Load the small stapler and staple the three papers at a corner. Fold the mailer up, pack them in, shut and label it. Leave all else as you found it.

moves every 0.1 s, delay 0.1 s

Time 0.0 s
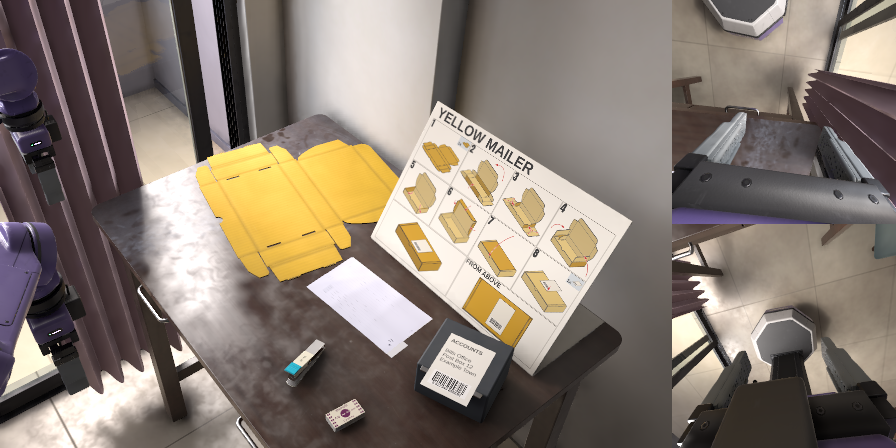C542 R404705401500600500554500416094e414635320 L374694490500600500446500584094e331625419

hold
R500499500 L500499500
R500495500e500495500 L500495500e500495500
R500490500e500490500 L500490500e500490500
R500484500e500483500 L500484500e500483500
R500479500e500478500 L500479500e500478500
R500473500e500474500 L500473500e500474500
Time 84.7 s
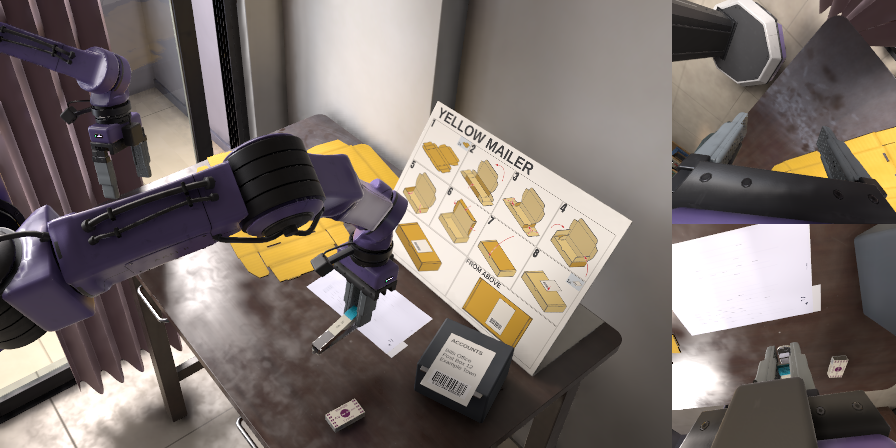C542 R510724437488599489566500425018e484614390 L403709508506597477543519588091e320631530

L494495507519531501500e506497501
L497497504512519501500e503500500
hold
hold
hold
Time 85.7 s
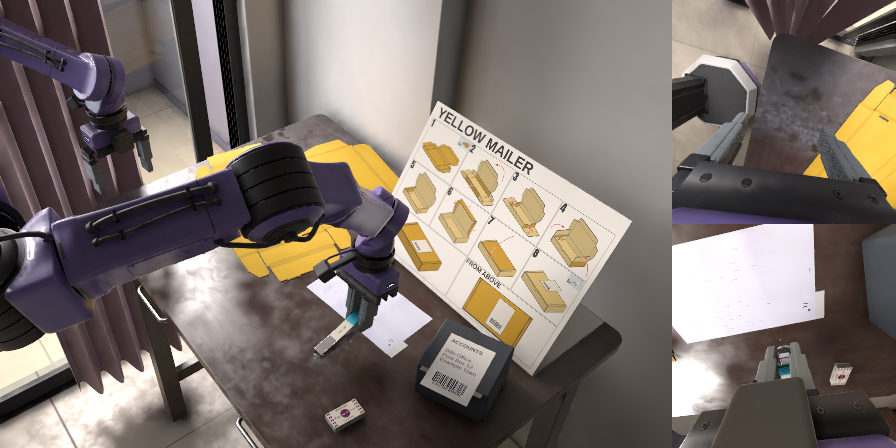C542 R511730438487599489566500425018e484619392 L401707510500600500573500568091e323630530

R501519502 L499500500
R500511500
R500505500501500500532
hold
hold
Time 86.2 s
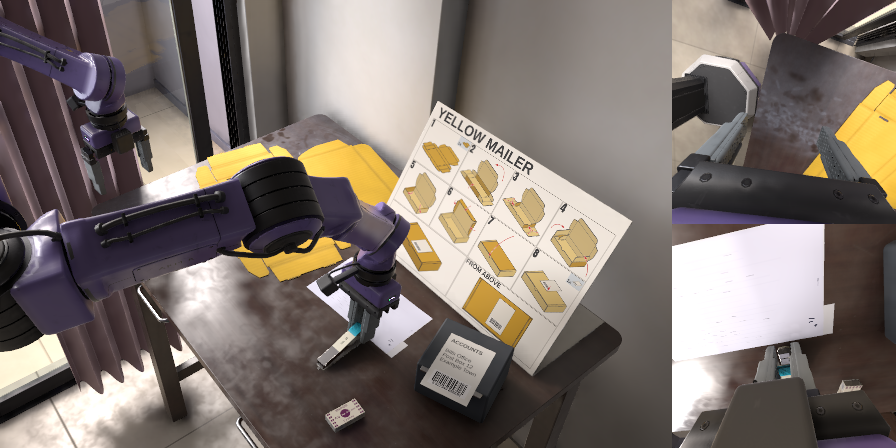C542 R512737439488599489566500425048e484626394 L401707510500600500573500568091e322630530

hold
R502499500500500499521
R508497505504499495500
R515497510508499491504
R519501514509500490500
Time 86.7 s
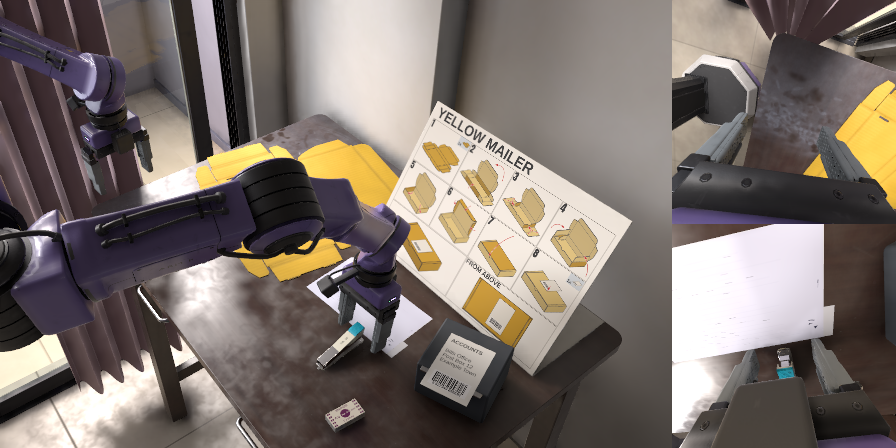C542 R513737440490599491566500425075e484624394 L401707510500600500573500568091e322630530

R518507514508500491500
R512508510
hold
hold
hold
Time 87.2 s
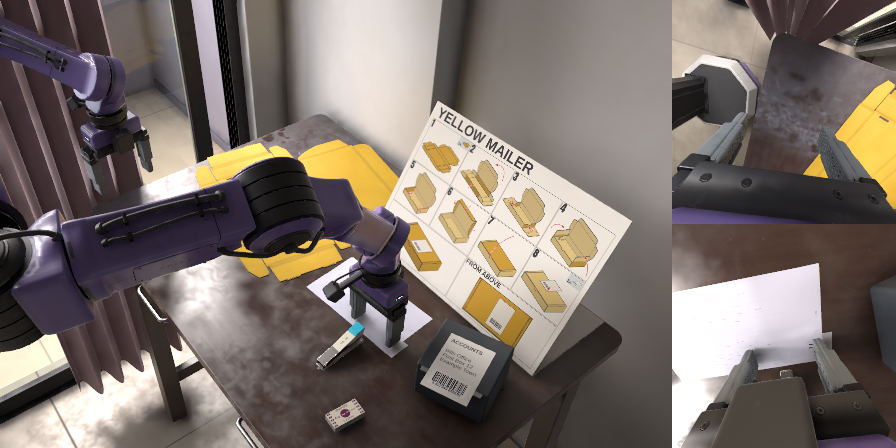C542 R519739444500600500566500425075e484626395 L401707510500600500573500568091e322630530

hold
R500501500
R500503501
R499505501
R499504501
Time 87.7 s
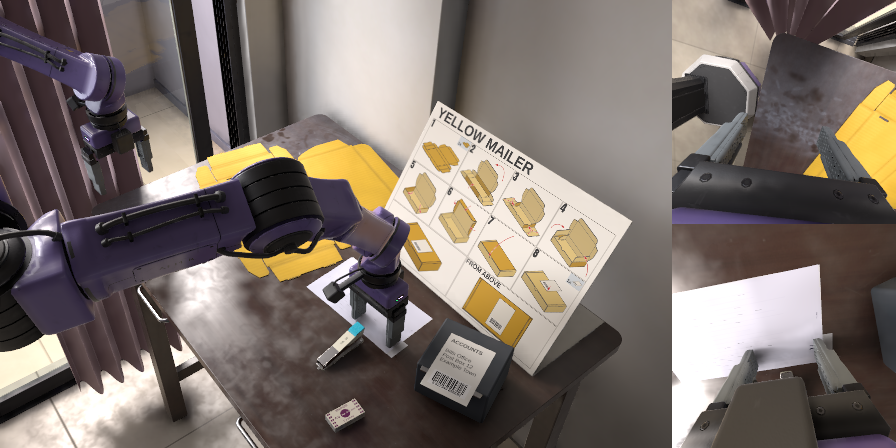C542 R519739444500600500566500425075e484626395 L401707510500600500573500568091e322630530

hold
R500504500
R500504500500500500497
hold
hold
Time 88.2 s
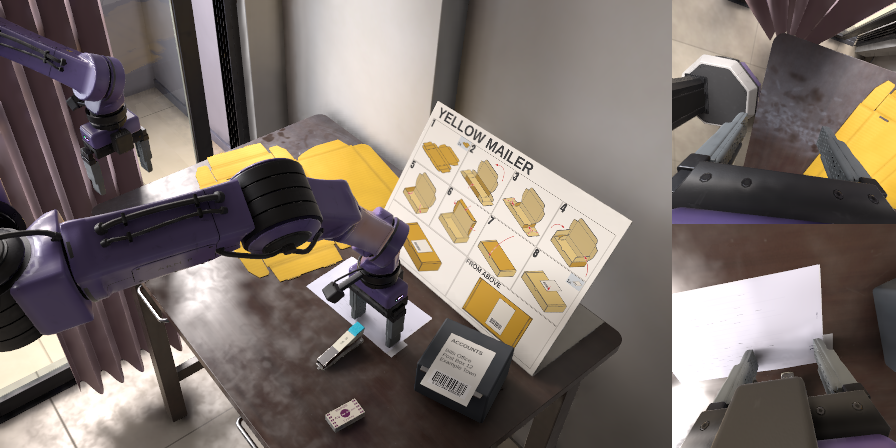C542 R519739444500600500566500425074e484626395 L401707510500600500573500568091e322630530

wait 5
R497504497
R494504495e502499496
R492505493
R491505492
R491505491
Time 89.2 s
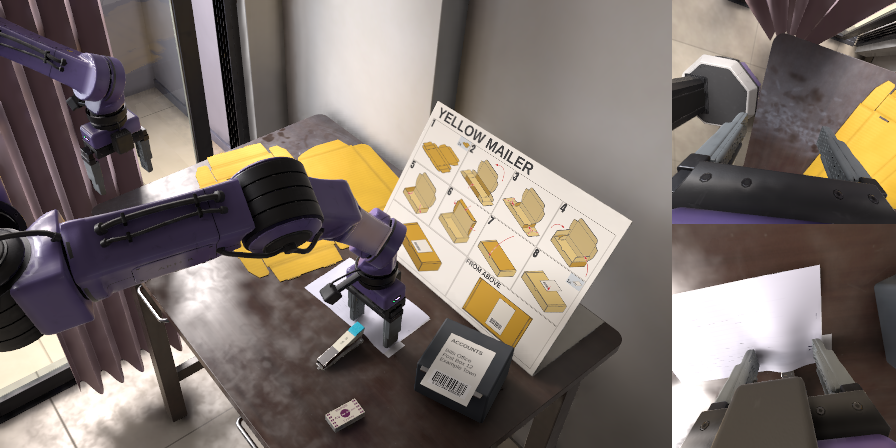C542 R517739444500600500566500425072e484625394 L401707510500600500573500568091e322630530

R491505490
R491505491
R492505491
R494505493
hold
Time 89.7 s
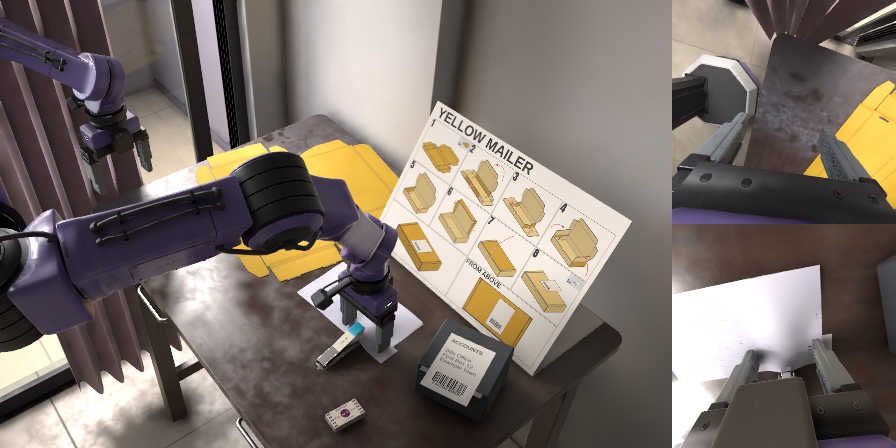C542 R514739441500600500566500425072e484622393 L401707510500600500573500568091e322630530

hold
hold
R499505498499500501503
hold
R499502498
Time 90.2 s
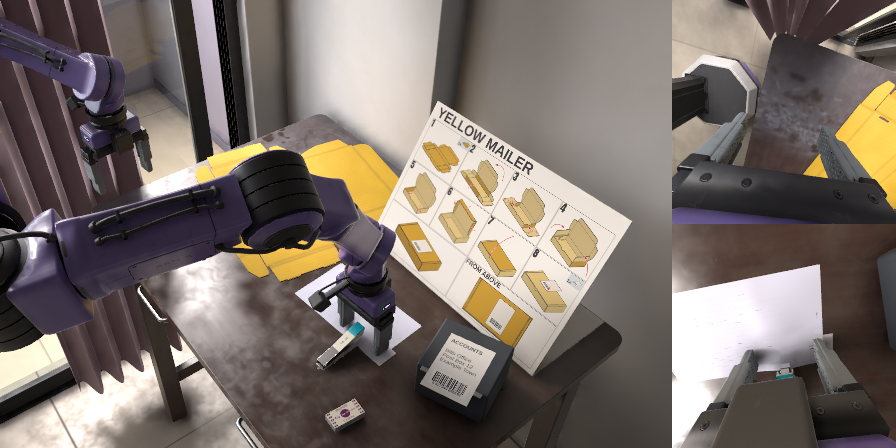C542 R513739440500600500566500425075e484622392 L401707510500600500573500568091e322630530

R497491497
R494477496500500500500 L501500500
R491465494
R488462491e498465483
R490472492
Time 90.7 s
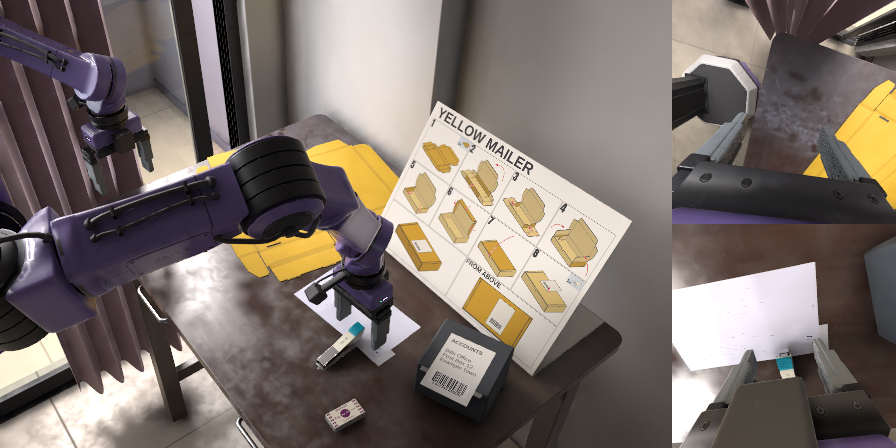C542 R511732438500600500566500425075e484616391 L401707510500600500573500568091e322630530

R494485495
hold
hold
R500500500
hold
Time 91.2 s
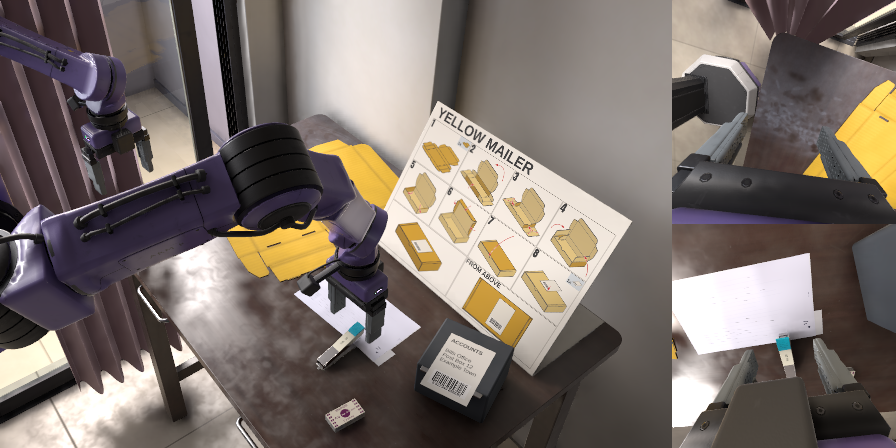C542 R509727437500600500566500425075e483609387 L401707510500600500573500568091e322630530

R500503500500500500462
R501509501
R502515502500500500476
R502518501
R501515501
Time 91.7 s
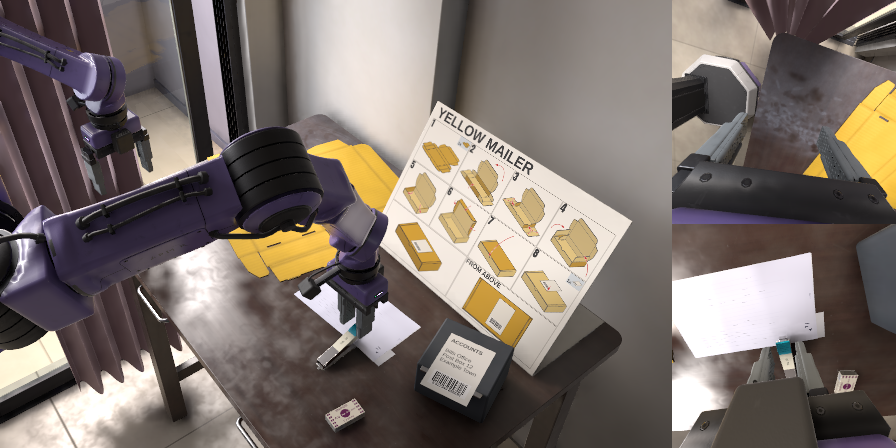C542 R510730437500600500566500425030e484611388 L401707510500600500573500568091e322630530

hold
hold
R500501500
hold
R500500500500500500470
R500500500
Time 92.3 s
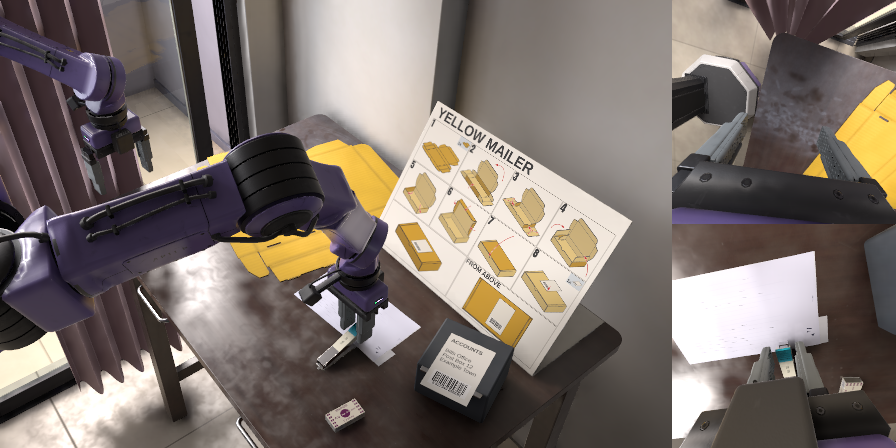C542 R510733437500600500566500425030e484614389 L401707510500600500573500568091e322630530

hold
hold
R502500497
R507500493
R511500488
R514500486
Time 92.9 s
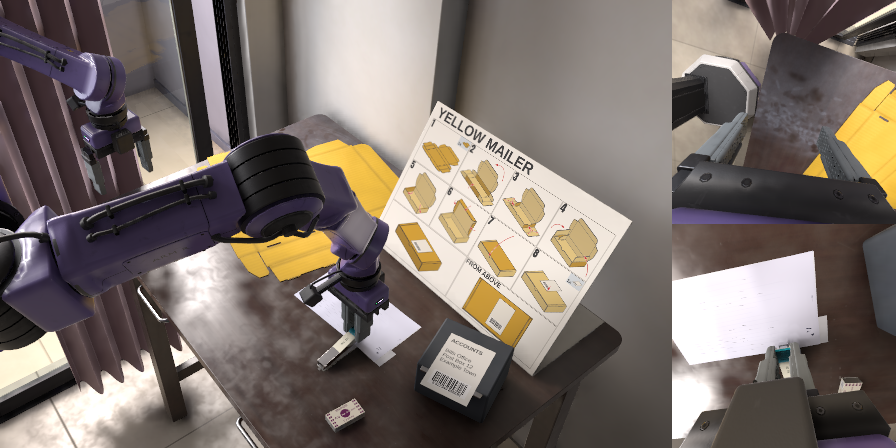C542 R510733437500600500566500425018e484614389 L401707510500600500573500568091e322630530

R514500485
R514500485
R512500487
hold
hold
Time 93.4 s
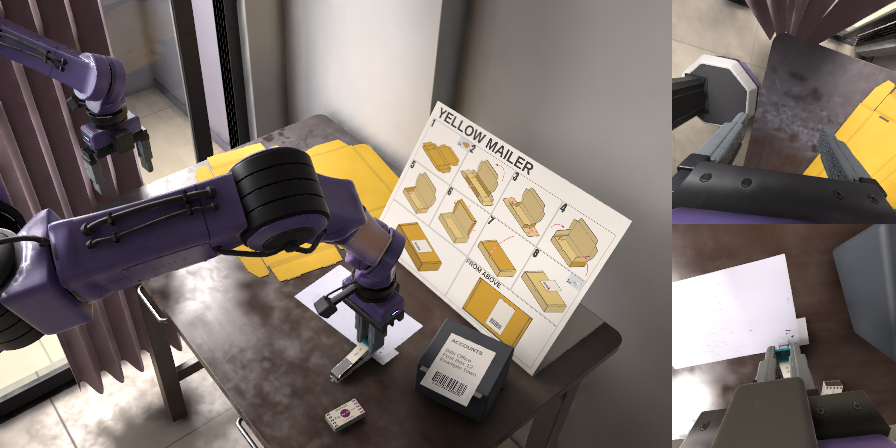C542 R516733431500600500566500425018e486615384 L401707510500600500573500568091e322630530

hold
hold
R501502500497500503500
R501505501495500506500
R501508501493500508500
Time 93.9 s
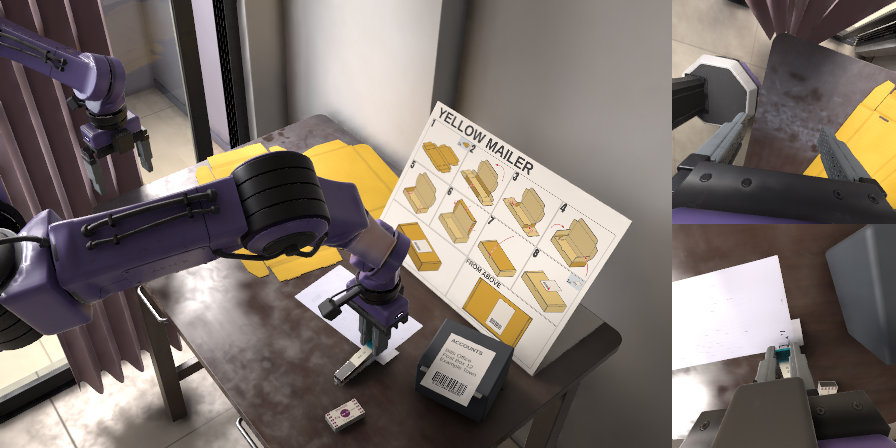C542 R517734430497600497566500425018e486617385 L401707510500600500573500568091e322630530

R500509501492500508500
R500508501492500508500
R500508501493500508500
R499511500
R499514500498500503500
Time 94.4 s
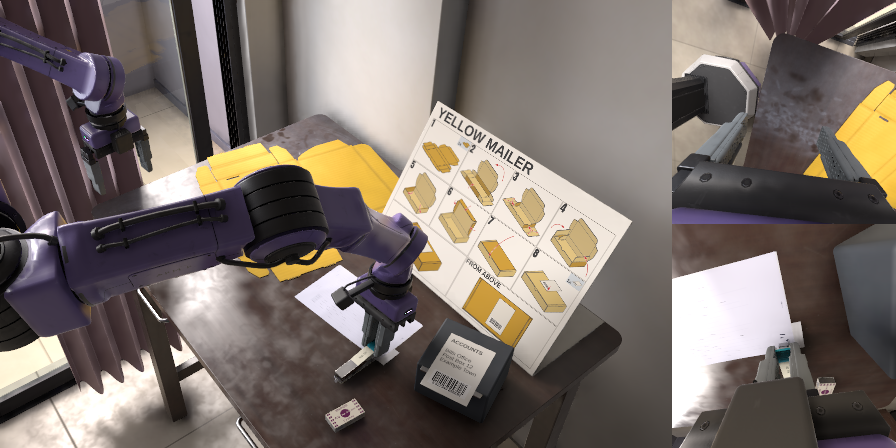C542 R517735430486598487566500425018e485625390 L400707510500600500573500568091e323630530

R499517500
R499520499
R499523499
R499525499
hold
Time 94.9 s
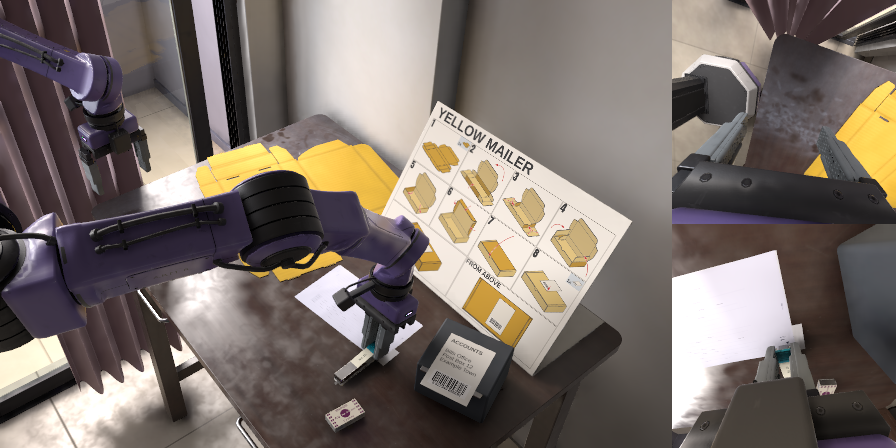C542 R517737430486598487566499425018e485627391 L400707510500600500573500568091e323630530

hold
hold
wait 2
R499509500
R500501499501500500500
R500496499504500497500e503484488
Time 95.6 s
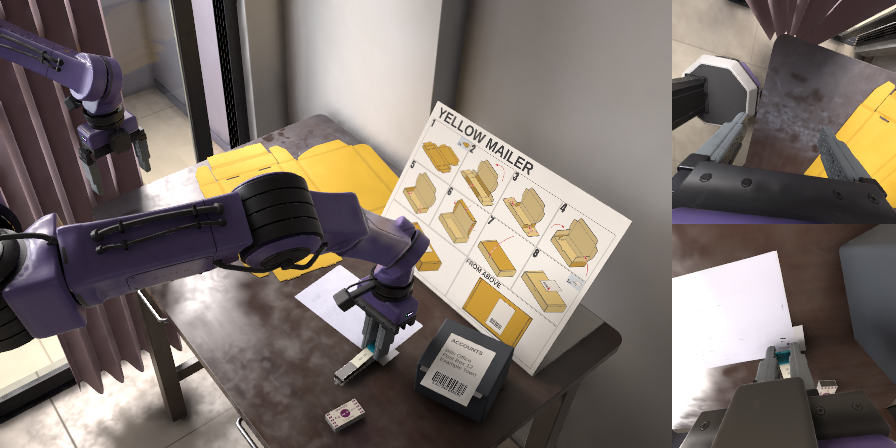C542 R517737430486598486566499425018e485627391 L400707510500600500573500568091e322630530

R499492499507500493500e504477481
R499489499510500489500e503471478
R497488499511500488505e501470481
R498491499508500491500e499477488
R498495499e499487495
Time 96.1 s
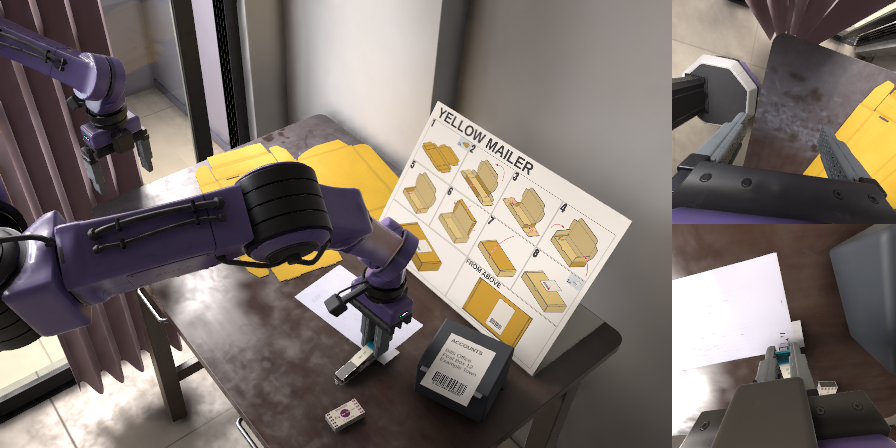C542 R517734430498600497566500425018e486617384 L401707510500600500573500568091e322630530

R494499494
R487500489
R482500484
R480498483
R480498482
